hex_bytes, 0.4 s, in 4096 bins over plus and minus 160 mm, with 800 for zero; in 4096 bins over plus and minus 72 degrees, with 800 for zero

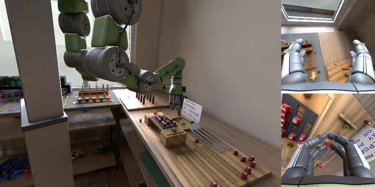R 231 290 738, 9 99 -5, 54 -1 84, 0, tips 18 -8 146, 18 6 145, -18 13 147, -18 -12 147. L -272 74 1288, 10 62 78, 96 -26 8, 126, tips 18 74 147, 18 -74 147, -18 -74 147, -18 74 147. Base. Camera 425, 1 27 96, 100 -5 0

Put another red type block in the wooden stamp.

7B044780784D801AE7FFF8008147EE8007E07F48007E87F780080D7F27FF7FF7FA800800800000800800800800800800800800800800800800800800800
